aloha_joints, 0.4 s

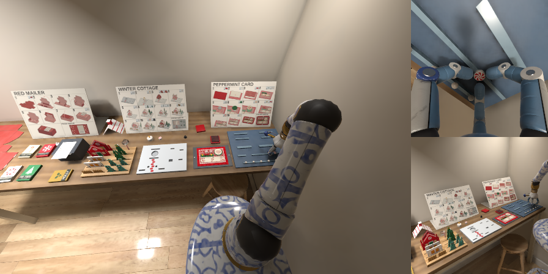R joints 38 44 0 93 0 44 32, 465 -308 21, 0 1 -100, 35 -94 0, 24, tips 0 -20 133, 18 10 132, -17 10 133. Torso joints 505. Base. Head -5 49. Camera 18 144 726, 65 -6 -76, -9 -100 0
[0.657, 0.769, 0.006, 1.615, 0.003, 0.759, 0.556, 0.17, 0.000, -0.020, 0.133, 0.018, 0.010, 0.132, -0.017, 0.010, 0.133, 0.505, 0.000, 0.000, 0.000, -0.086, 0.858]

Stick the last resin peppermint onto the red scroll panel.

[0.657, 0.777, 0.006, 1.616, 0.004, 0.750, 0.555, 0.08, 0.000, -0.017, 0.133, 0.012, 0.006, 0.133, -0.011, 0.006, 0.133, 0.505, 0.000, 0.000, 0.000, -0.086, 0.858]
